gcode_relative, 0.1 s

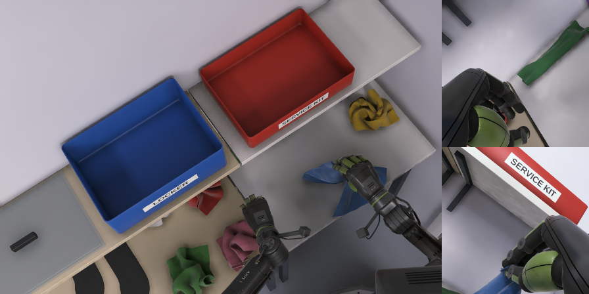R 457 -155 244, 82 6 -57, 57 5 82, 0, tips 14 42 124, 22 49 125, 5 51 127, -13 47 122, -28 49 109. L 519 80 103, 33 -9 -94, -91 24 -35, 18, tips 15 -30 124, 21 -63 126, 4 -63 125, -13 -64 121, -27 -65 110. Base. Camera 51 321 1932, 36 -13 -92, -55 -83 -10

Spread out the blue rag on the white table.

T2 G91 G1 X0.0 Y0.0 Z0.0 A0.0 B0.0 C0.0 S17.9
